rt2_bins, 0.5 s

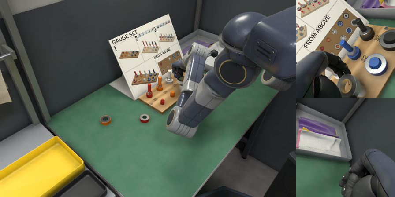R 450 -299 1091, 9 0 -100, 100 -4 9, 0, tips 21 44 80, 17 48 124, 6 43 74, -10 40 66, -22 39 60. L 515 109 918, 1 0 -100, -100 0 -1, 40, tips 15 -19 124, 23 -73 125, 6 -75 125, -10 -42 56, -22 -42 51. Base. Camera -311 602 1602, 71 -27 -65, -36 -93 0

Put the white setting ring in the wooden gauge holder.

0 128 128 128 128 128 128 255 128 128 128 128 128 128 128 128 128 128 128 128 128 128 128 128 127 118 127 128 127 188 128 128 128 128 128 128 128 128 128 128 128 128 128 128 128 128 128 128
